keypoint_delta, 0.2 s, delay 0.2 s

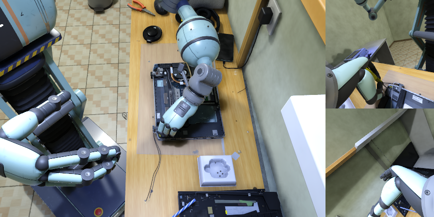R -104 322 184, 69 32 65, 67 8 -74, 96, tips 15 -12 123, 21 106 124, 4 106 125, -13 107 122. L 18 739 410, -20 98 1, 59 11 80, 0, tips 18 -34 106, 19 -56 107, 7 -44 69, -10 -41 60. Camera 814, 1 84 55, 100 -1 0

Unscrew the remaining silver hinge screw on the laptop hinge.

R500500500 L465499501543503496551507502t501496498i501504498m500500496r500499496
